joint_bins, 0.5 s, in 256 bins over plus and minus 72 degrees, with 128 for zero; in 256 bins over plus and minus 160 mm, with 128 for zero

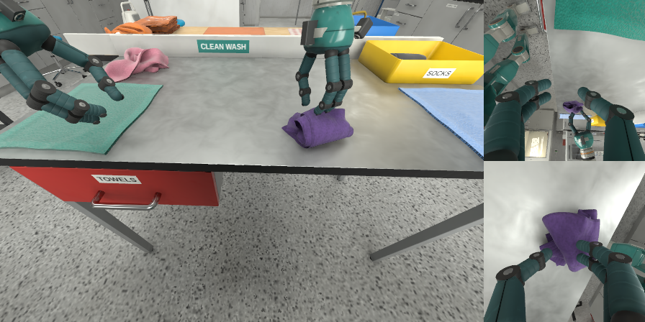R joints 102 48 -115 81 118 -66 -151, 479 -218 860, -21 -4 -98, -96 -17 21, 36, tips 0 -27 146, 12 26 146, -12 26 147. L joints 77 64 -80 89 125 -60 -165, 469 162 902, -12 -57 -81, 98 -21 0, 41, tips 0 29 146, 12 -28 147, -12 -28 147. Torso joints 483. Base. Head -10 48. Camera 186 -13 1037, 66 -12 -74, -17 -98 0

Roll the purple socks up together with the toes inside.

135 137 127 144 118 138 139 74 128 128 128 128 128 128 128 128 128 128 128 128 128 128 128 128 82 128 128 128 128 128 128 128 128 128 128 128 128 128 128 128
